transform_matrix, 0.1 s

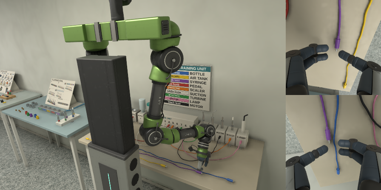R 229 -357 41, 12 0 -99, 99 -1 12, 22, tips 0 -20 130, 12 18 130, -12 19 130. L 237 381 41, 11 -1 -99, -99 4 -11, 22, tips 0 20 129, 12 -19 131, -12 -19 130. Base. Camera -737 -650 866, 77 54 -33, 55 -83 -8
right matrix: 0.008 0.993 0.118 0.229 1.000 -0.009 0.005 -0.357 0.006 0.118 -0.993 0.041; gripper: 0.022; thumb: 0.000 -0.020 0.130; index: 0.012 0.018 0.130; middle: -0.012 0.019 0.130
left matrix: -0.045 -0.992 0.115 0.237 -0.999 0.044 -0.006 0.381 0.001 -0.115 -0.993 0.041; gripper: 0.022; thumb: 0.000 0.020 0.129; index: 0.012 -0.019 0.131; middle: -0.012 -0.019 0.130
base: 0.000 0.000 0.000

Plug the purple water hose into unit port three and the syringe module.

right matrix: 0.009 0.993 0.120 0.227 1.000 -0.009 0.003 -0.355 0.004 0.120 -0.993 0.042; gripper: 0.023; thumb: 0.000 -0.020 0.129; index: 0.012 0.019 0.130
left matrix: -0.045 -0.992 0.116 0.235 -0.999 0.044 -0.007 0.383 0.002 -0.116 -0.993 0.041; index: 0.012 -0.018 0.130; middle: -0.012 -0.018 0.130
base: -0.001 0.001 0.000
